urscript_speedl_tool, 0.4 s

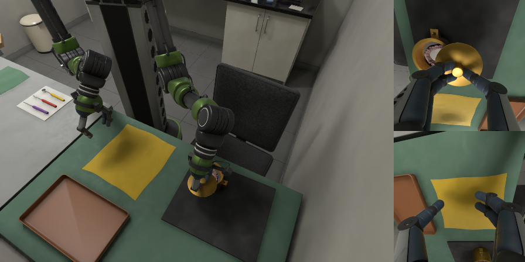R -360 641 527, -5 99 -9, 50 10 86, 58, tips 0 -38 145, 12 37 147, -12 37 147. L 15 667 330, 0 100 0, -46 0 -89, 9, tips 0 13 143, 12 -16 147, -12 -11 145. Base. Camera 779, 0 78 63, 100 0 0

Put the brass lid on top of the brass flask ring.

speedl(in_tool([0.000, 0.000, 0.000, 0.00, 0.00, 0.00]), a=5) # right
rq_move(138) # right
set_thumb([0.000, 0.000, 0.000]) # right
set_index([0.000, 0.000, 0.000]) # right
set_middle([0.000, 0.000, 0.000]) # right
speedl(in_tool([0.001, -0.097, 0.002, 0.00, 0.00, 0.00]), a=5) # left
rq_move(255) # left
set_thumb([0.000, 0.000, 0.000]) # left
set_index([0.000, 0.000, 0.000]) # left
set_middle([0.000, 0.000, 0.000]) # left
set_base([0.000, 0.000, 0.000])
